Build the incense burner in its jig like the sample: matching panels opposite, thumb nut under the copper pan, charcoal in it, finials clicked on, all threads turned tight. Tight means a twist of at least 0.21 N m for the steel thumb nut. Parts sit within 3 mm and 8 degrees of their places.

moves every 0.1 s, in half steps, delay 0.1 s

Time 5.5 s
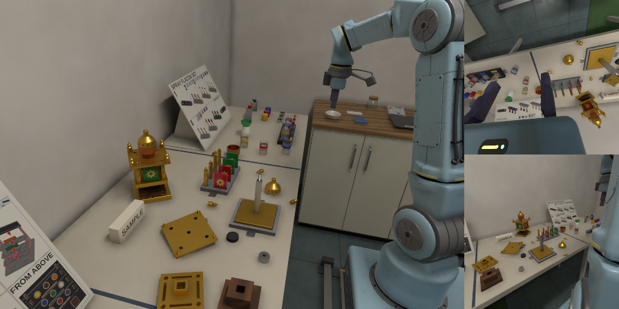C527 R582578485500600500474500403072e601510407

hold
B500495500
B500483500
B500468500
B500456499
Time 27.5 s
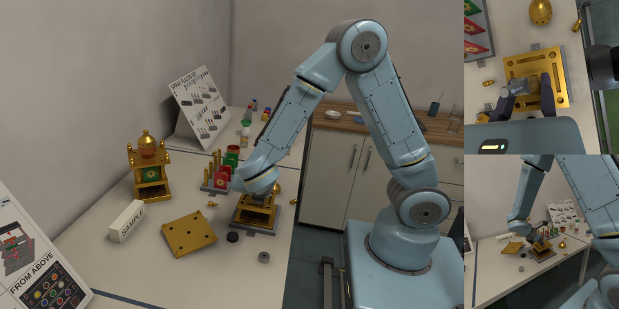C527 R527628434517576563597500474037e563522414

R502466498
R502444498
R502424498
R500408500500500502500
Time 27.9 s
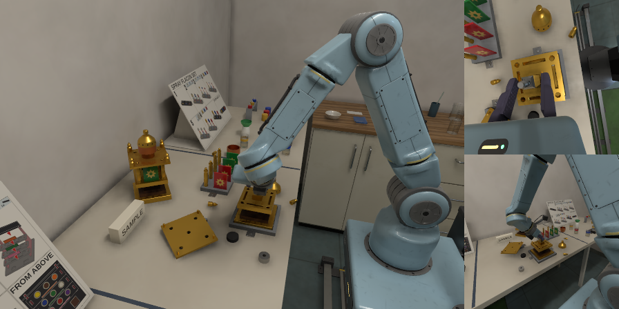C527 R527619433516576563597501474037e569519413

R495402505497502504500
R486410512495506505497
R466438528489512511500
R446462545484520516493
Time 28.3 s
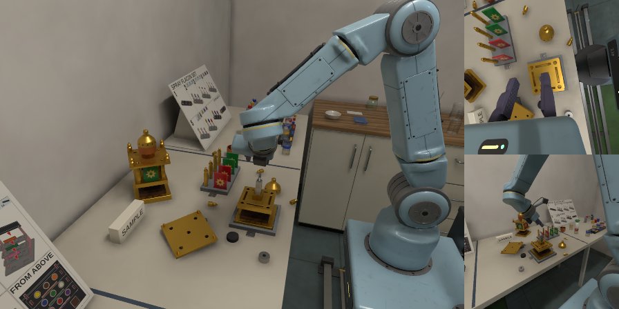C527 R525599435515579560596504471035e583512412

R429484561479526521500
R418500568475530525497
R416506570472534527500
R418514568473534525496
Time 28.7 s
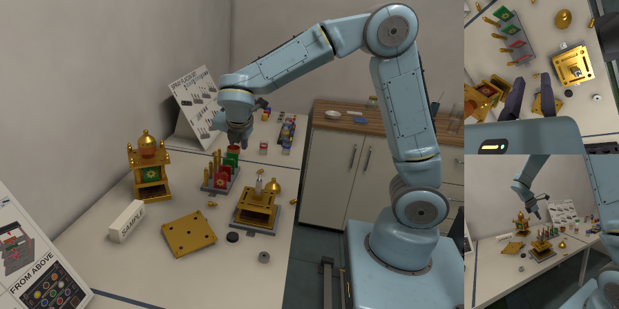C527 R509596448512590542586512451027e578515419

R425534561473534523500
R435556550473534521500
R442576543471536518500
R449588538470536516500
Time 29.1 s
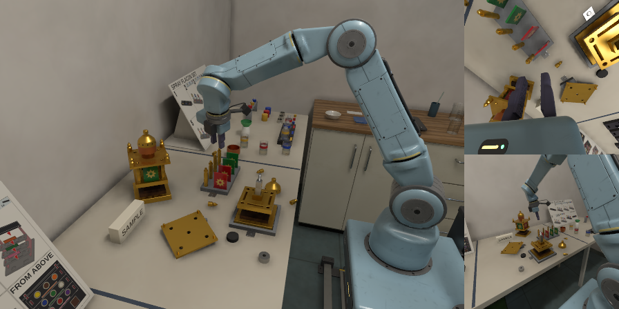C527 R494604460505598520568511428023e566523431

R460582531474530511500
R469570524481524510500
R480548512487514506500
R491526505494508503500
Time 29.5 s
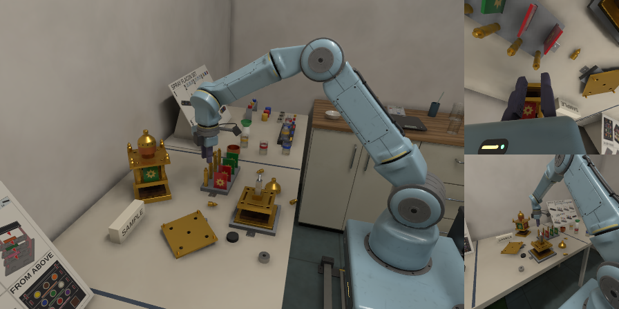C527 R485621467500600502552502414023e557534443

R496512499
hold
hold
hold
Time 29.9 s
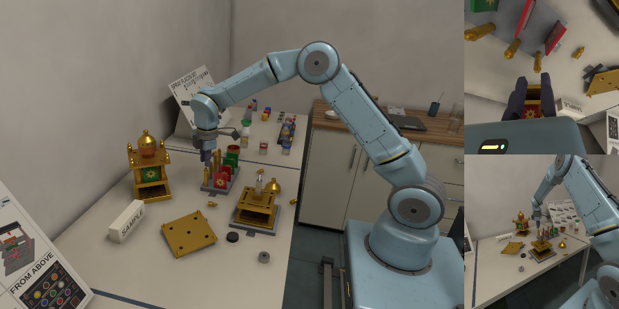C527 R485623467499600500550501413023e555537445

R500510498e499504508
R500522498500500498500
R500536498
R500544498500500498496
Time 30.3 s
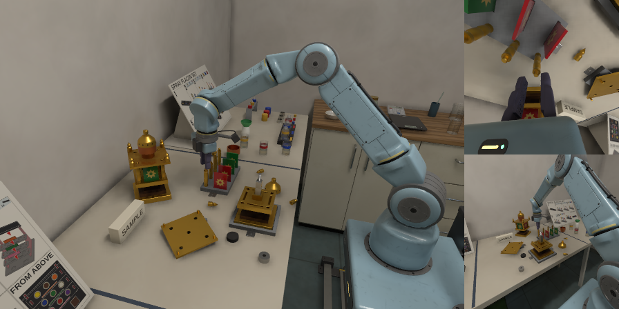C527 R485626467500600500550501413023e555538446

R500542500
R500532502500500500497
R500518502
R498506502
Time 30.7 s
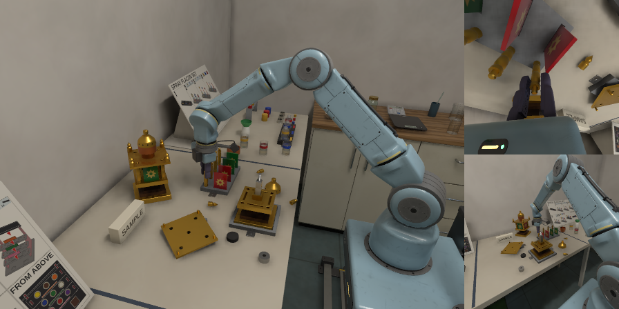C527 R484634467500600500550500413018e552541448

R498502502
hold
R502500500500500500482
hold
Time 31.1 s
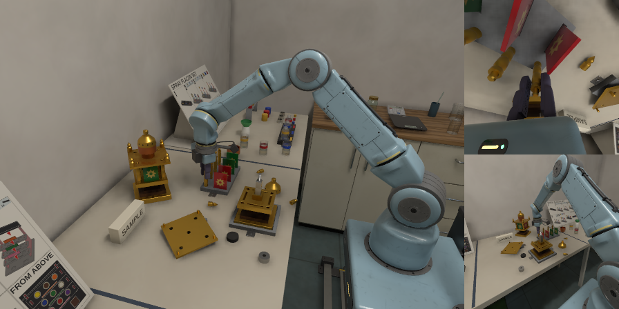C527 R484635467500600501550500413016e552542448

hold
hold
hold
hold
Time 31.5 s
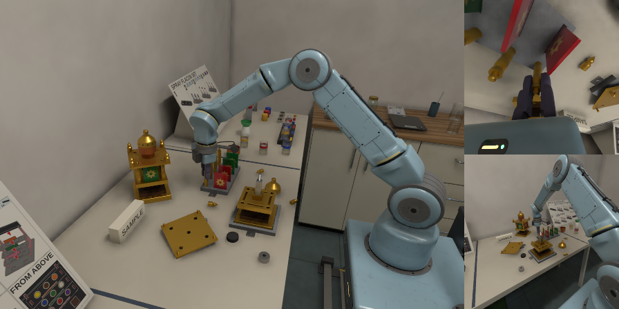C527 R484635467500600501550501413012e552542448

R500494500
R500484500
R500468498
R503452496
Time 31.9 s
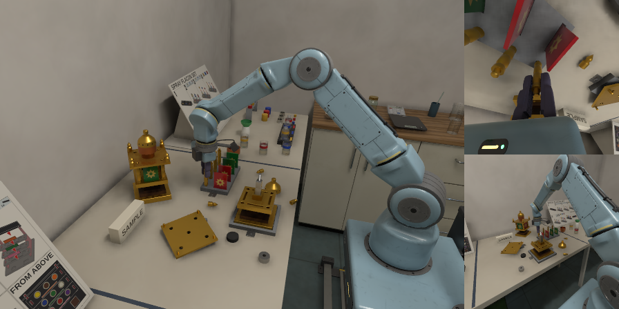C527 R484633467500600500550500413012e552541448

R507428493
R514412488
R518398482
R521394479
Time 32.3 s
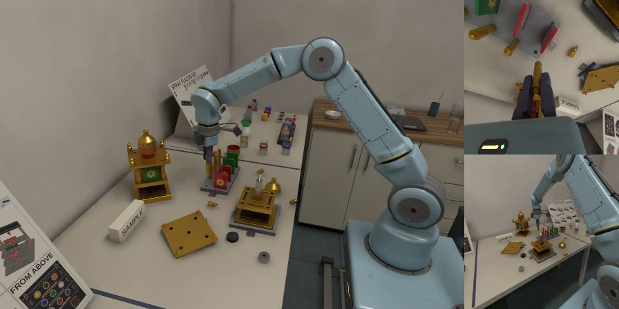C527 R486616465500600501550501413012e557534444

R528398471500500500500
R535412464
R549438450
R561464435500500500500
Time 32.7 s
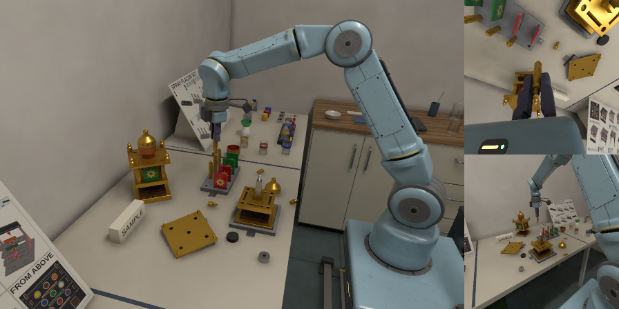C527 R493596458500600501549501413012e568524437

R572486427
R577498423
R579500420
R577504419
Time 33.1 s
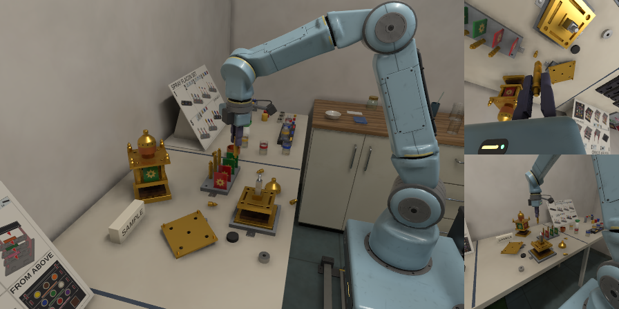C527 R510593442499600501549501413012e582514426

R570518427500500500500
R563538436
R551562450
R539582461
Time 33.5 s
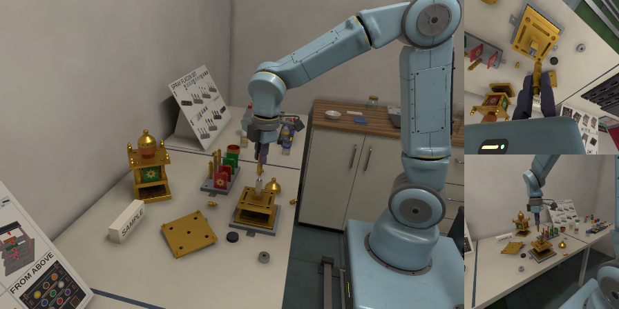C527 R525599427499600501549501413012e595509416

R528582471
R519566480
R509542489
R504520497
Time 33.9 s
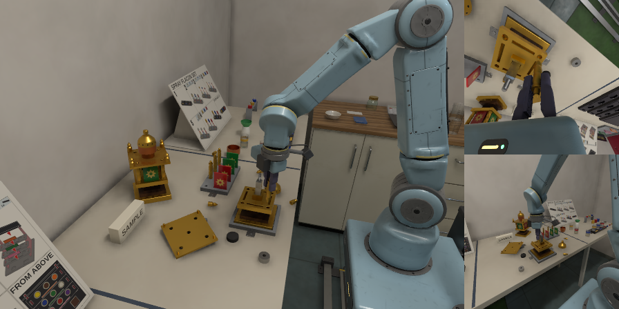C527 R530615421499600501549501413012e592510417

hold
R500502500
hold
hold
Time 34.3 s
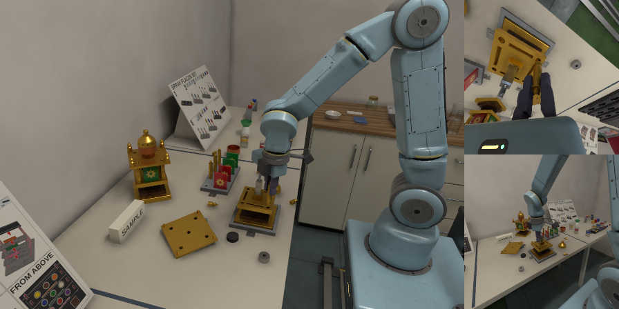C527 R530617421499600501549501413012e590510417

hold
R500500500
R498504500
R498508500
R498510500500502498500
R500510500
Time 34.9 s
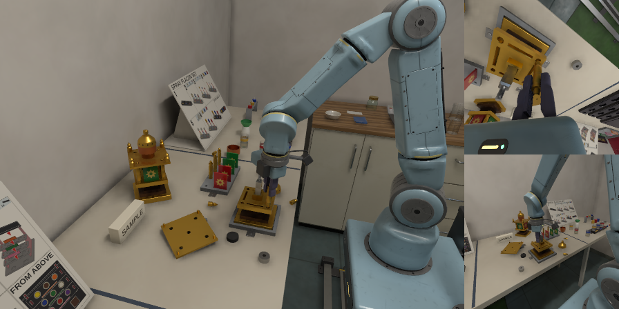C527 R530618421500600501549501413012e589510418

R500510500500500500500
R500510500
R500508500
R500504500
